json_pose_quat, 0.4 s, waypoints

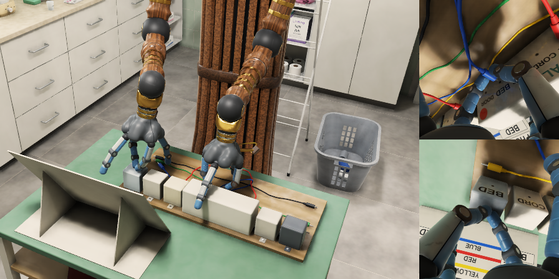R 636 -163 956, 16 -13 -98, 63 77 0, 0, tips 0 -7 179, 115 0 176, 0 7 178, -116 0 177. L 617 102 906, 20 -4 -98, 17 98 0, 6, tips 0 13 178, 139 0 161, 0 -13 178, -140 0 161. Camera 1743 361 1854, -81 -21 -55, -28 96 5
{"right": {"position": [0.636, -0.163, 0.956], "rotation": [0.098, 0.335, 0.936, -0.037], "gripper": 0.000, "thumb": [0.000, -0.007, 0.179], "index": [0.115, 0.000, 0.176], "middle": [0.000, 0.007, 0.178], "ring": [-0.116, 0.000, 0.177]}, "left": {"position": [0.617, 0.102, 0.906], "rotation": [0.104, 0.087, 0.991, -0.010], "gripper": 0.006, "thumb": [0.000, 0.013, 0.178], "index": [0.139, 0.000, 0.161], "middle": [0.000, -0.013, 0.178], "ring": [-0.140, 0.000, 0.161]}}

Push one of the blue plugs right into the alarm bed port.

{"right": {"position": [0.636, -0.162, 0.943], "rotation": [0.098, 0.335, 0.937, -0.033], "thumb": [0.000, -0.001, 0.175], "index": [0.115, 0.000, 0.177], "middle": [0.000, -0.002, 0.173]}, "left": {"position": [0.625, 0.101, 0.906], "rotation": [0.099, 0.086, 0.991, -0.009], "gripper": 0.000, "thumb": [0.000, -0.013, 0.159], "index": [0.140, 0.000, 0.160], "middle": [-0.001, 0.025, 0.148], "ring": [-0.139, 0.000, 0.161]}}
